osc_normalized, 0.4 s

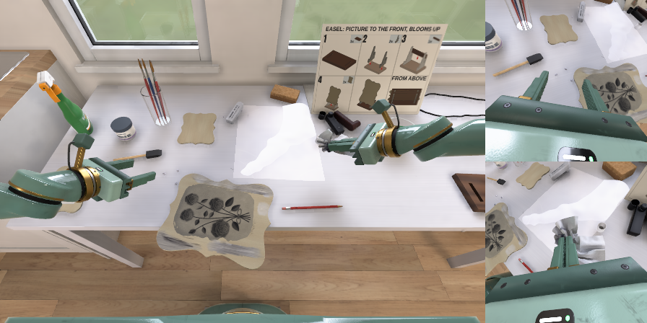R 531 -253 126, 48 57 -67, 76 -66 -1, 2. L 452 261 126, 66 -38 -65, -50 -86 0, 66. Base. Head 0 54. Camera 147 0 583, 59 0 -81, 0 -100 0

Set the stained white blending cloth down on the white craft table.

[0.280, -0.476, 0.000, -0.004, 0.001, -0.024, 1.00, 0.070, 0.186, 0.136, -0.007, -0.001, 0.363, -0.09, 0.000, 0.000, 0.000, 0.000, 0.000]
